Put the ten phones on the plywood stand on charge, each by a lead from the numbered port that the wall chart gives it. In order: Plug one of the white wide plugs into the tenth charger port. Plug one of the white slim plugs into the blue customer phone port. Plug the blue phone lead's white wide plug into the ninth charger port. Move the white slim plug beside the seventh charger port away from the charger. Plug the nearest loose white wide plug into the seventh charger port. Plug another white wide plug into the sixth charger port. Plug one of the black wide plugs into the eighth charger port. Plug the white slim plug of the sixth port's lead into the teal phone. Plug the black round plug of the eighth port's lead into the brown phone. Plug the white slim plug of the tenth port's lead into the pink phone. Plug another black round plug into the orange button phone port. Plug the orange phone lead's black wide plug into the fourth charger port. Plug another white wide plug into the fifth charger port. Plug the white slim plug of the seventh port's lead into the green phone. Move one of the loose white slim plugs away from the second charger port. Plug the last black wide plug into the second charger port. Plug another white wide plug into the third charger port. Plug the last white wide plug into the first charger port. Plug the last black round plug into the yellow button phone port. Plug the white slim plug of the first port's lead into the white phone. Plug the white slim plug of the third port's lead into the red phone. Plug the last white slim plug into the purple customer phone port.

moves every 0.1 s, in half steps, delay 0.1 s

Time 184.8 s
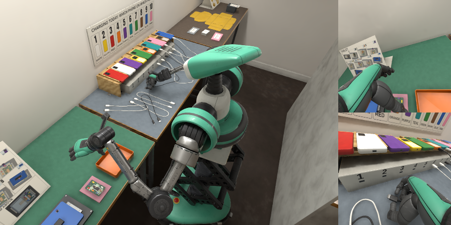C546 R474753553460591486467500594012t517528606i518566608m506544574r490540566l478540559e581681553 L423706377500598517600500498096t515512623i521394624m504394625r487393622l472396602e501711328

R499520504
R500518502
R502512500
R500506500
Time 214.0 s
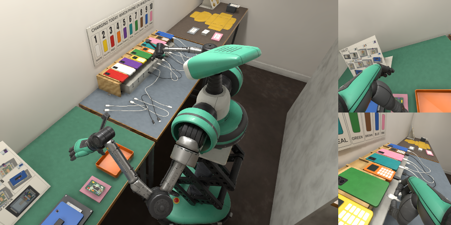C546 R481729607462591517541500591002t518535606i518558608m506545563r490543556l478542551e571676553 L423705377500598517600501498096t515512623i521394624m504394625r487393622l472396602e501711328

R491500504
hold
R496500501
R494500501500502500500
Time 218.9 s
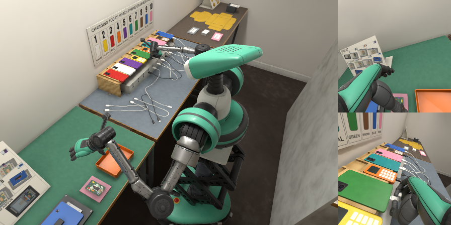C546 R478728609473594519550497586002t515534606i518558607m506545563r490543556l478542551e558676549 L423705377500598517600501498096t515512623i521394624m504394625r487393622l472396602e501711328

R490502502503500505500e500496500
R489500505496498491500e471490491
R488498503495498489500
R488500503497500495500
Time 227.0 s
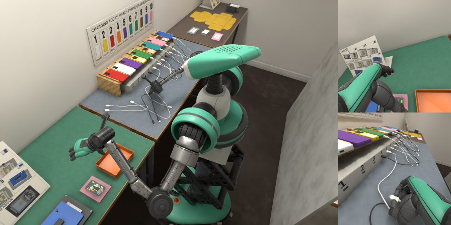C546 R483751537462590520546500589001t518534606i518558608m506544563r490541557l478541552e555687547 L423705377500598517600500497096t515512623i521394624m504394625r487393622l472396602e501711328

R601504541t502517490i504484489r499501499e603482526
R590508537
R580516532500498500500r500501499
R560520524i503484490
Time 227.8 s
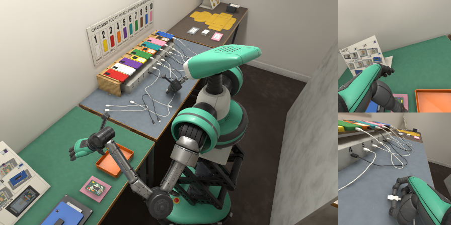C546 R511757548462591519544500590002t517535606i522557608m506546562r490543555l478542550e587683552 L423706377500598517600500498096t515512623i521394624m504394625r487393622l472396602e501711328

R502502500t502507497
Rl501500501
hold
hold
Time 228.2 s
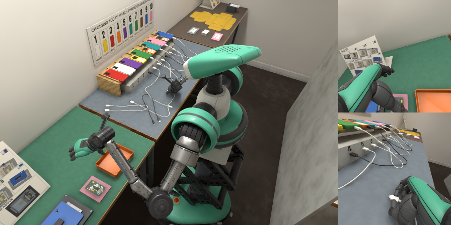C546 R512757548462591519545500589002t518534606i519558608m506546563r490543555l478542551e587683552 L423705377500598517600501497096t515512623i521394624m504394625r487393622l472396602e501711328

hold
hold
hold
Ri501494497
Rt500503499i500497499
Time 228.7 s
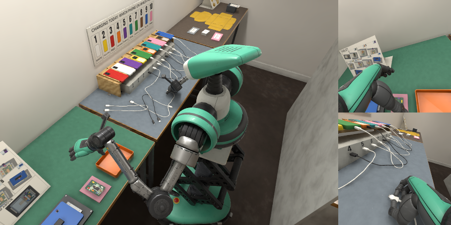C546 R512757548462591519545500589002t518534606i519557608m506546563r490543555l478542551e587683552 L423705377500598517600501498096t515512623i521394624m504394625r487393622l472396602e501711328

Rt500499500i500501500
hold
Rt500498500i500502499
Rt500497500
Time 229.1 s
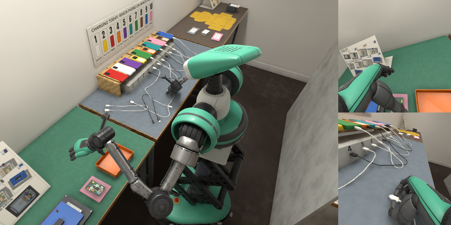C546 R512757548462591519545500589004t518533606i519559608m506546562r490543555l478542551e587683552 L423706377500598517600501498096t515512623i521394624m504394625r487393622l472396602e501711328

Rt500496501i500504500
Rt499496500i499506500m500499505r500498504l500498504
Rm500499506r500499503l500499503
Rm500500506r500498506l501498505
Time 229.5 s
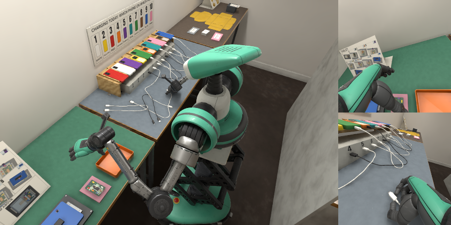C546 R512757548462591519545500589011t518528607i518564607m506545565r490542558l478541553e587683552 L423706377500598517600501498096t515512623i521394624m504394625r487393622l472396602e501711328

Rm500500506l500500503
Rm500499505r500500502l500500503
Rm500499504r500500502l500500502
R500498500r500500502
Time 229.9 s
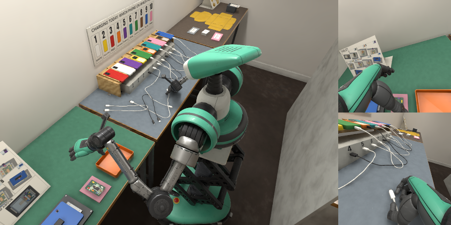C546 R512757548462591519545500589012t517528606i517566607m506544573r490541562l478540557e587683552 L423706377500598517600501498096t515512623i521394624m504394625r487393622l472396602e501711328

R502494500
R503490497r500500502l501500501
R505486495500498500500r500500502
R506482492500490500500
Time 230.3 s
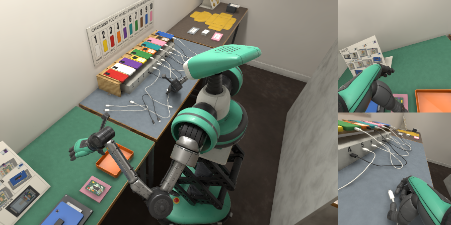C546 R512756547462591519544500590012t517528606i517566607m506544574r490541565l479540558e588683552 L423706377500598517600500498096t515512623i521394624m504394625r487393622l472396602e501711328

R505480488500480500500l500499501
R504484483500468500500
R499488480500456500500
R496492476500446500500
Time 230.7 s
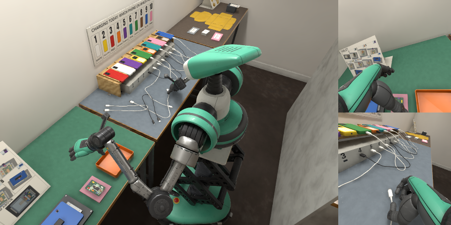C546 R513752544459591511527500596012t517528606i517566607m506544574r490541566l478539560e593680552 L423706377500598517600500497096t515512623i521394624m504394625r487393622l472396602e501711328

R496496474500442500500
R495498472500440500500
R495496472500440500500
R494496468500440502500
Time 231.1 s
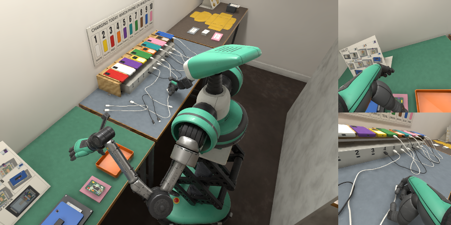C546 R512752538459591494484500599012t517528606i517566607m506544574r490541566l478539560e605677549 L423706377500598517600500497096t515512623i521394624m504394625r487393622l472396602e501711328

R491496463499438502500
R488494453498438500500
R486492446500440500500
R485492438500440502500
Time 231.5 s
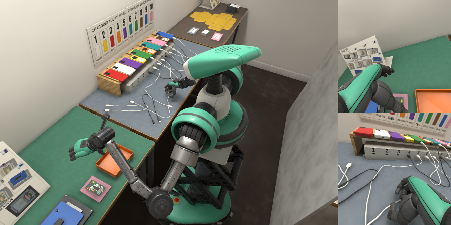C546 R510751528466591476443500582012t517528606i517566607m506544574r490541566l478539560e613673546 L423705377500598517600501498096t515512623i521394624m504394625r487393622l472396602e501711328

R483492432498440500500
R482492428498438500500
R482492426498438500500
R481492424498440500500
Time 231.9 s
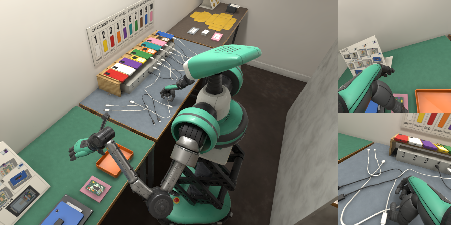C546 R506749513480591463412500548012t517528606i517566607m506544574r490541566l478539560e612673547 L423705377500598517600501498096t515512623i521394624m504394625r487393622l472396602e501711328

R481492424498440500500
R481492424500440502500
R480492427500440502500e432514517
R482498428500442500500e424510517
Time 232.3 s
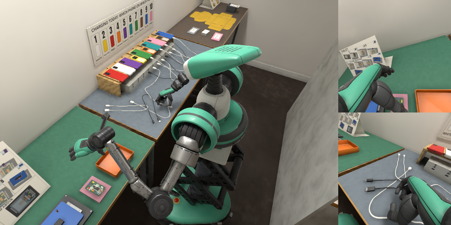C546 R503748496498591458400500505012t517528606i517566607m506544574r490541566l478539560e603677550 L423705377500599517600501498096t515512623i521394624m504394625r487393622l472396602e501711328

R483502430500446500500
R486508437500454500500
R487510450500462500500
R493510463500474500500
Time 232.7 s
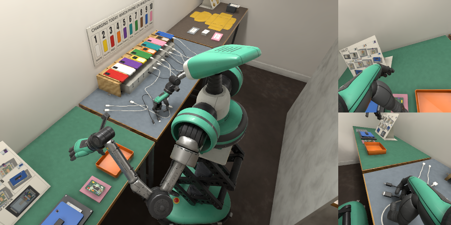C546 R500748482514591460405500468012t517528606i517566607m506544574r490541566l478539560e586680553 L423706377500599517600500498096t515512623i521394624m504394625r487393622l472396602e501711328

R496508474500484500500
R497506488500492500500
R499502496
hold
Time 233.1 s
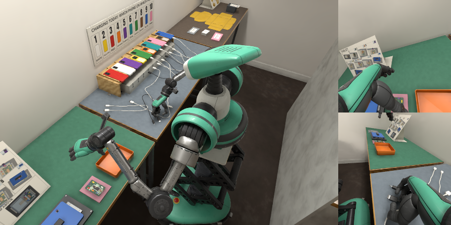C546 R499750478518591462409501458012t517528606i517566607m506544574r490541566l478539560e578682552 L423706377500598517600501498096t515512623i521394624m504394625r487393622l472396602e501711328

R500498500500500502500
hold
hold
R500504498497500505500
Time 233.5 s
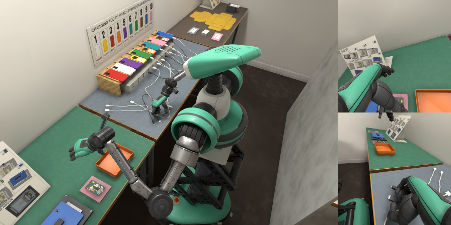C546 R499750478518591462409500458012t517528606i517566607m506544574r490541566l478539560e578682552 L423706377500598517600501498096t515512623i521394624m504394625r487393622l472396602e501711328

R497508497494502510500
R493514498493502514500
R493520496494502516500
R495522497495502512500
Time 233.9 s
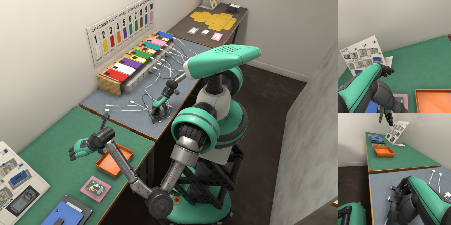C546 R497752477510590458409491458012t517528606i517566607m506544574r490541566l478539560e580684552 L423706377500598517600501498096t515512623i521394624m504394625r487393622l472396602e501711328

R498520499497502505500
R502516500
R505510503501500498500
R510506506502500493500
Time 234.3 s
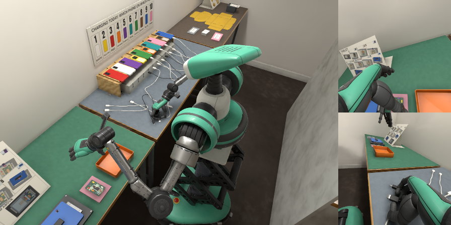C546 R497756477507590457409488460012t517528606i517566607m506544574r490541566l478539560e580686552 L423706377500598517600500498096t515512623i521394624m504394625r487393622l472396602e501711328

R516502506506500490500
R516502506505500488500
R514504507507500486500
hold
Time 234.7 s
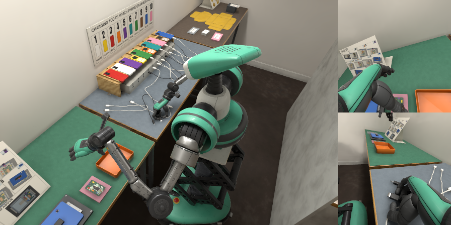C546 R500757478513590459409494459012t517528606i517566607m506544574r490541566l478539560e581685552 L423706377500598517600501498096t515512623i521394624m504394625r487393622l472396602e501711328

R504502501503500495500
R502502500
hold
hold
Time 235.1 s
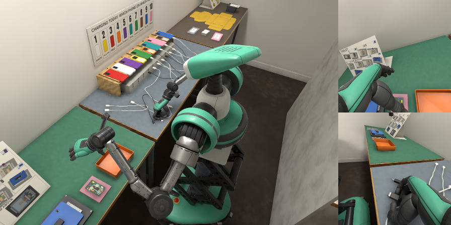C546 R501758479517591462409500459012t517528606i517566607m506544574r490541566l478539560e580685552 L423706377500598517600500498096t515512623i521394624m504394625r487393622l472396602e501711328

R500502498500506500500
R499504496500512500500t501500501
hold
hold
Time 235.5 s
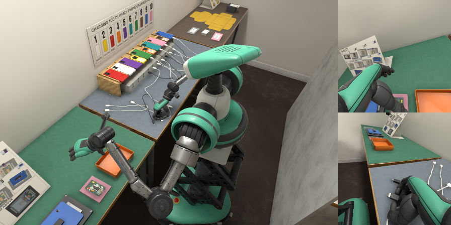C546 R501758478515591461407500464012t517528606i517566607m506544574r490541566l478539560e580685552 L423705377500598517600501497096t515512623i521394624m504394625r487393622l472396602e501711328

hold
R501500498498506500500t500505500i500495500
R501498498498512500500e504494501
Rt500504500
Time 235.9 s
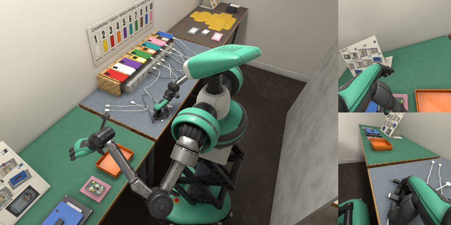C546 R501758478514591460406500467009t517530606i518564608m506544574r490541566l478539560e581685552 L423706377500598517600500497096t515512623i521394624m504394625r487393622l472396602e501711328

R500500498500504500500i501495500
hold
R500504500t501500499i501497499
R500508500t501509496i501491495m500500498r500500498l501501498
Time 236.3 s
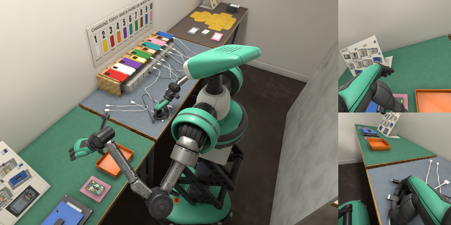C546 R501758478513591460405500470005t517532607i518560608m506544574r490541566l478539560e581684552 L423705377500598517600501498096t515512623i521394624m504394625r487393622l472396602e501711328

R500508500t502516492i503485491m500500497r500500497
R502498500t502518491i503484490m500500497l501500497
R500488502m500500497r500500497l500500498
R496474507500504500500i504483490m500500497r500500497l500500498
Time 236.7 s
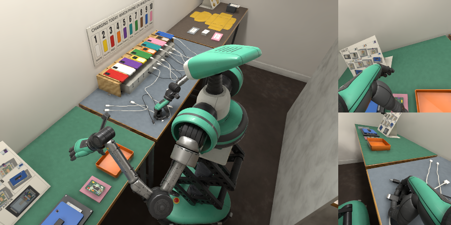C546 R501758478513591460405500470004t518533606i518559608m507544571r490541563l479540557e581684552 L423705377500598517600501498096t515512623i521394624m504394625r487393622l472396602e501711328

R490464519500510500500m500500497l500500498
R484458535500520500500m500500497r500500497l501501498
R479456548500532500500
R476464560500542500500t502518490m500500497r500501497l500501498
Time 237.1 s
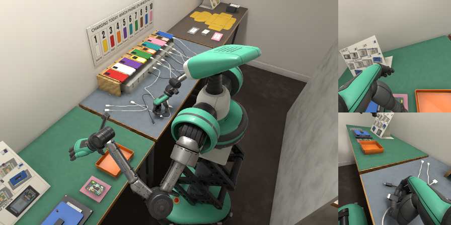C546 R498750484508591459402500481004t518533606i518559608m507544567r490541560l479540554e585682553 L423705377500598517600501498096t515512623i521394624m504394625r487393622l472396602e501711328

R473480564498550500500
R470492563498554500500m500500497r500501498l500500498
R472498563500558500500
R472500563500560500500
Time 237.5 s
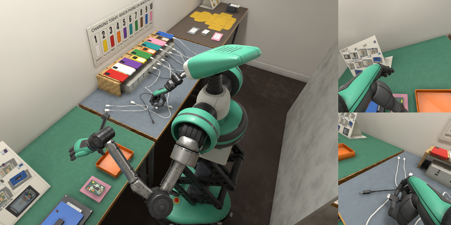C546 R492746497492590458402500518004t518533607i518559608m507544564r490542557l479541552e591680552 L423705377500598517600501498096t515512623i521394624m504394625r487393622l472396602e501711328

R472500563500560500500t501518490m500501499r499501499l500501499
R470502563500560500500
R470502563500562500500e476508502
R470502563502562500500
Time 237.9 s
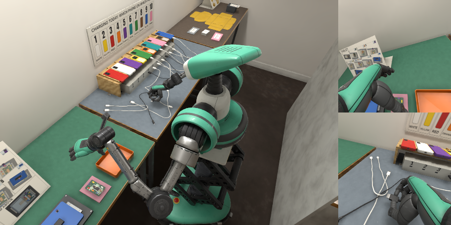C546 R485746511475590465420501559004t518533607i518559608m507545562r490542556l478542551e591682552 L423705377500598517600501498096t515512623i521394624m504394625r487393622l472396602e501711328

R470502563502560500500
R470502561500560500500
R470502563500562500500
R470502563502562500500
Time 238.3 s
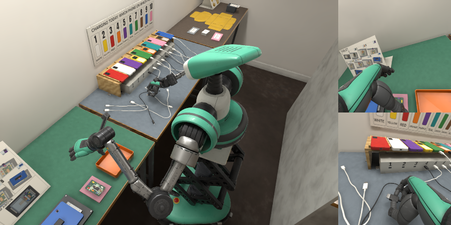C546 R479746524463590477449501586004t518533607i518559608m507545562r490542556l478542551e584684552 L423706377500598517600501498096t515512623i521394624m504394625r487393622l472396602e501711328

R470502561501560498500e436514493
R469502559500560498500e434512490
R470500561502560500500e433516486
R469502559502560500500e431518480
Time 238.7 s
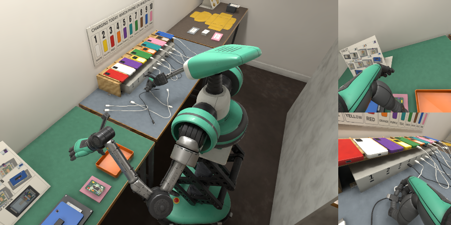C546 R472746540456590498497501600004t518533607i518559608m507545562r490542556l478542551e571688551 L423705377500599517600501498096t515512623i521394624m504394625r487393622l472396602e501711328

R469504559500558500500e430516476
R472506552500550500500
R474510546502542500500
R481510532502530500500
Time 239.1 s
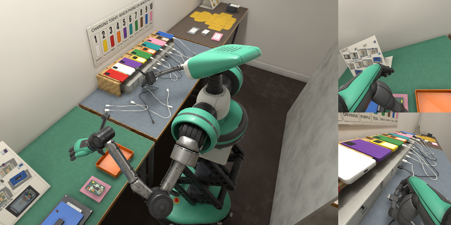C546 R466748553459590516537501593004t518533607i518559608m507545562r490542556l478542551e558691546 L423706377500599517600501498096t515512623i521394624m504394625r487393622l472396602e501711328

R488510517500516500500
R494506508500506500500
hold
hold
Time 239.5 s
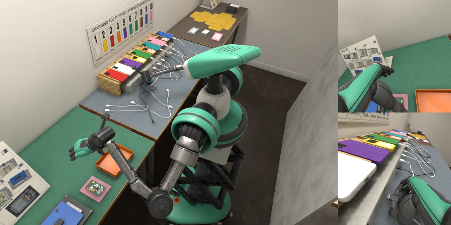C546 R463750557462590520547500588004t518533607i518559608m507545562r490542556l478542551e551693543 L423706377500598517600501498096t515512623i521394624m504394625r487393622l472396602e501711328

hold
R499496502
R497494503500502502500
R493494504
R493498504500500500500
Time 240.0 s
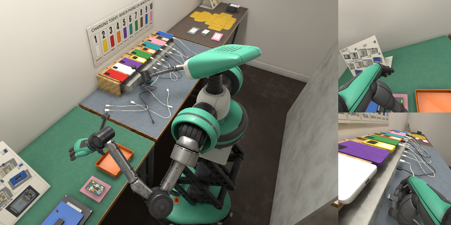C546 R463749557461590521548500588004t518533607i518559608m507545562r490542556l478542551e551693543 L423706377500598517600501498096t515512623i521394624m504394625r487393622l472396602e501711328

R493498504
R495500503
R497502503
R497502503
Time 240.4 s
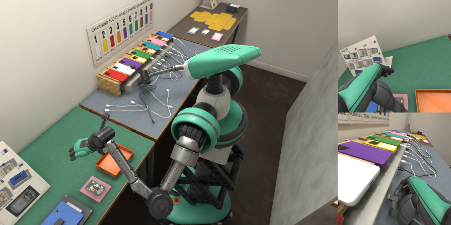C546 R461749558461590521547500588004t518533607i518559608m507545562r490542556l478542551e550693542 L423706377500598517600501498096t515512623i521394624m504394625r487393622l472396602e501711328

R496500501500504500500
R494500501500508500500
R492500500500510500500
R490500502500510500500
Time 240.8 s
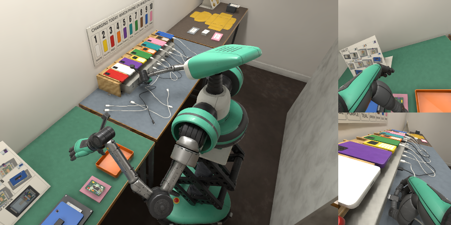C546 R461749558462590522551500586004t517533606i518560608m507545562r490542556l478542551e548694541 L423705377500598517600501497096t515512623i521394624m504394625r487393622l472396602e501711328

R492498502500508500500
hold
hold
R492498502497500495500
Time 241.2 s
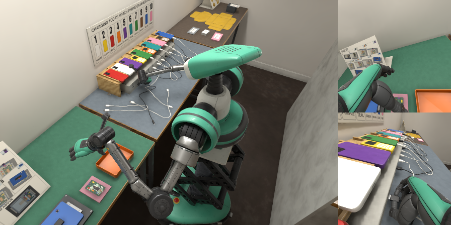C546 R461749558463590524555500584004t516533606i518560609m507545562r490542556l478542551e546694540 L423705377500598517600501497096t515512623i521394624m504394625r487393622l472396602e501711328

R491496504496502491500
R490500502503504505500
R490502502509504520500e510502506
R491502504504502507500
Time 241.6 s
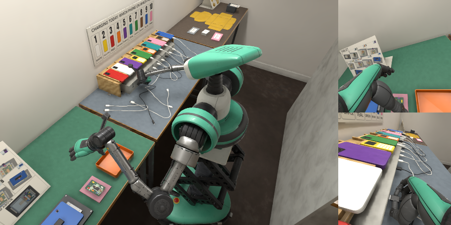C546 R460749558463589525556500583004t515533606i518560609m507545562r490542556l478542551e545694539 L423705377500598517600501497096t515512623i521394624m504394625r487393622l472396602e501711328

R489496505495500489500
R488498503500500502500
R488502503512500522500t506517491i504482488r500501500
R489502505508498515500
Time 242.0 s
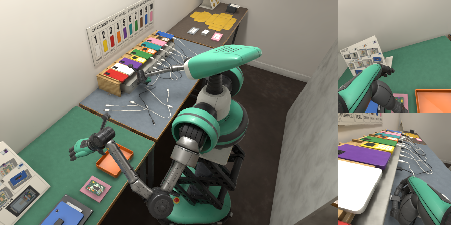C546 R459749559460588527557500582004t514534606i518560609m507545562r490542556l478542551e545694539 L423705377500598517600501497096t515512623i521394624m504394625r487393622l472396602e501711328

R487500505500498500500
R487498505
R489500505500500500500
hold
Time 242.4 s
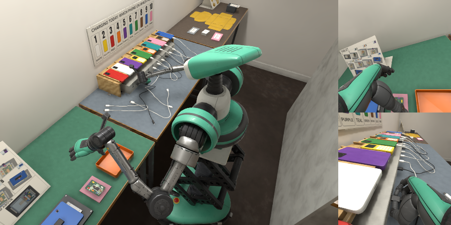C546 R458749559458586528557500582004t515534606i518560609m507545562r490543556l478542551e546695539 L423705377500598517600501498096t515512623i521394624m504394625r487393622l472396602e501711328

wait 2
R492500502t505517491
R494500501t504512494i502487492m500500503r500499502l500499501
R498500500t503502500i500497497m500499506r501496504l500499503
R500500500t503496501i500505499m500499510r500498508l501497506
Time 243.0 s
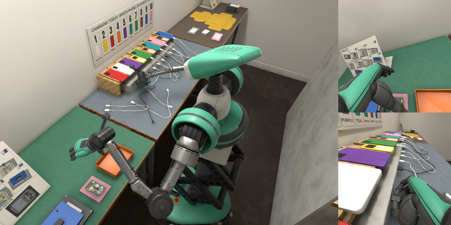C546 R458749559457586529556500583004t515534606i518560609m507545563r490543557l478541551e546695539 L423705377500598517600501498096t515512623i521394624m504394625r487393622l472396602e501711328

R500500500t503494501i500506499m500499508r500499507l501498507
R502496500t502494501i499506500m500500506
R505492497t500497500i499503500r500500502
R507486496i499500500r500500501
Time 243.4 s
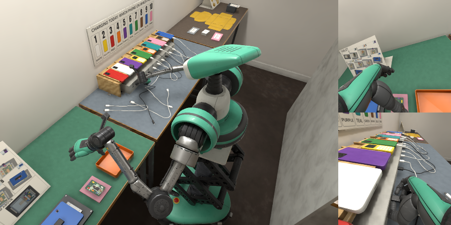C546 R458749559457586529556501583011t518528607i518566608m507543573r490540565l479539559e546695540 L423706377500598517600500498096t515512623i521394624m504394625r487393622l472396602e501711328

R511482487500496498500t500501500i500499500r500500501
R516480471500492498500t500501500
R518482450500484498500e520488514
R520486431497476497500e520490514
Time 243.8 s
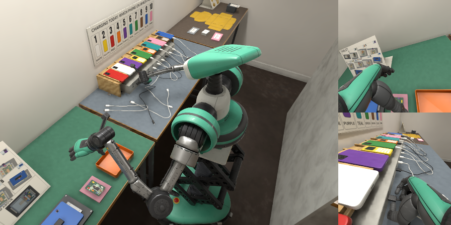C546 R461745556457586527554500584012t517528607i517566608m507544574r490540566l479539559e548694541 L423706377500598517600500498096t515512623i521394624m504394625r487393622l472396602e501711328

R509490413497472495500e507496504
R495496404499470494500e490504494
R467500401499470496500e466506480
R445504402499472496500e446508466
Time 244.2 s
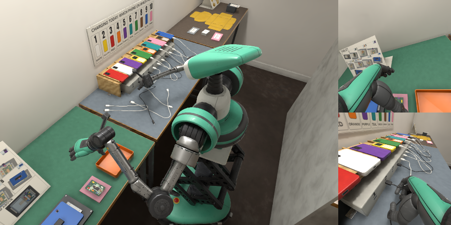C546 R462743538455588517536500593011t517528607i517566608m507544575r490540566l479539559e550693542 L423705377500598517600501498096t515512623i521394624m504394625r487393622l472396602e501711328

R425504407499476496500e430506451
R415506408499478496500e425504438
R409508409500478498500e425502430
R410506411500478498500e429500423
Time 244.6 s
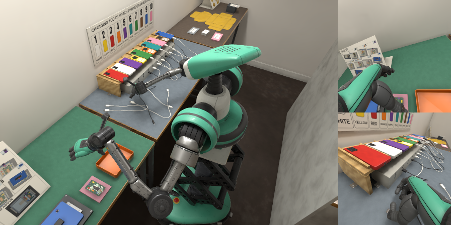C546 R447744517456589508518500598011t517528607i517566608m507544575r490540566l479539559e535694532 L423705377500599517600501498096t515512623i521394624m504394625r487393622l472396602e501711328

R411508415500480498500e434498417
R414508420500482498500e441496414
R421512431500484498500e450496414
R429510446500486500500
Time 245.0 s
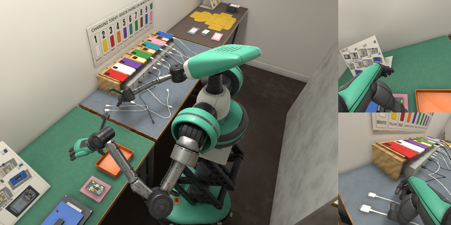C546 R428747499457590501503500600011t517528607i517566608m507544575r490540566l479539559e521694514 L423706377500599517600500498096t515512623i521394624m504394625r487393622l472396602e501711328

R441510461500490500500
R452510475500492500500
R468510485
R482506492500498502500
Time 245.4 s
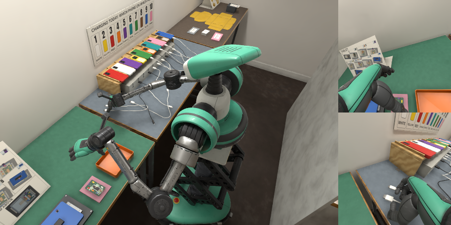C546 R416749490458591498496500600011t517528607i517566608m507544575r490540566l479539559e514693497 L423706377500599517600501498096t515512623i521394624m504394625r487393622l472396602e501711328

R491502498
hold
R500500500
hold
